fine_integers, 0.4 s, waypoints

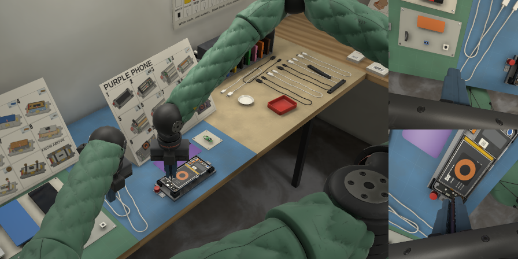R 648 238 80, 0 0 -100, -64 -77 0, 9. L 633 450 142, 15 1 -99, 7 -100 0, 0. Base. Camera -92 758 994, 59 -49 -64, -64 -77 0
64821,23786,8008,-29510,10672,-39,851,63278,44990,14158,-31227,-1069,-2393,0,0,0,0

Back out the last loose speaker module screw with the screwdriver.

64829,23887,7890,-26727,16541,-14,42,63276,44977,14163,-31229,-1068,-2399,0,0,-4,-3
